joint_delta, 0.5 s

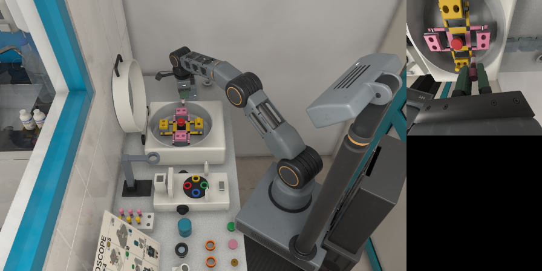R joints 14 53 51 0 77 -58, 646 -149 246, -1 0 -100, 69 -72 -1, 15. Torso joints 557. Base. Camera -54 728 1228, 38 -55 -75, -83 -56 0

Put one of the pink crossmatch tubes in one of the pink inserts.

R519589410500494486496 B500500500
